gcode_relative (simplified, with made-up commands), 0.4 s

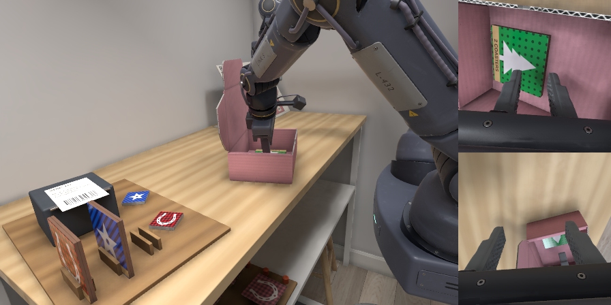R 530 -269 221, -3 20 -98, -100 2 4, 70. L 457 -20 57, 8 -46 -88, -15 87 -47, 30. Base. Camera 227 693 303, 42 -85 -33, -91 -42 -6

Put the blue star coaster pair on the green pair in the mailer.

T1 G91 G1 X-0.5 Y0.1 Z0.3
T2 G91 G1 X-9.9 Y55.1 Z65.5 A4.8 B-0.1 C-4.3 S39.9
